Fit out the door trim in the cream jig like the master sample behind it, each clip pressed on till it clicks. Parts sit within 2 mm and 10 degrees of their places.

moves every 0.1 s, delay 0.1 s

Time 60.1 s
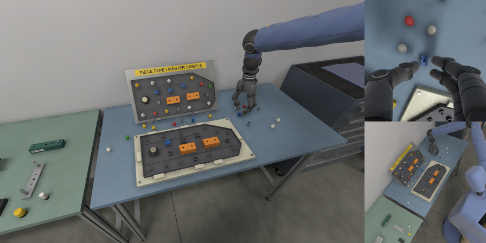C543 R579642428505600492558490419022t500477676i515522678m485522678e629512348 E498543

R499512499t500503500i500495500m500496500
R499509499t500504500
R499505499i500495500m500495500e500509503
R499501499t500504501i500494500m500495500e501508502
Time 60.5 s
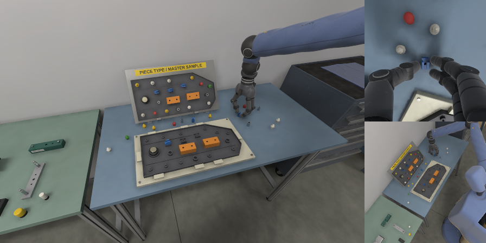C543 R579648427505600492559490420016t500480676i515518678m485518678e628515349 E498543

Rt500504501i500495500m500495500e500506502
Rt500499500i500494500m500495500
Rt500504498i500496498m500498499
R499499499t500511495i500492496m500493497
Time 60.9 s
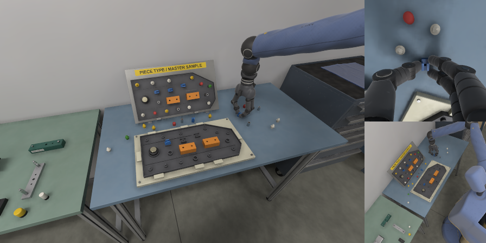C543 R579648427505600492559490420011t500481677i515515679m485515678e629516349 E498543

Rt500519492i500488494m500489495
R499496499t500520491i500486494m500487494e501507502
R499492499e503506500
R499486498t500518492i500485494e502501499
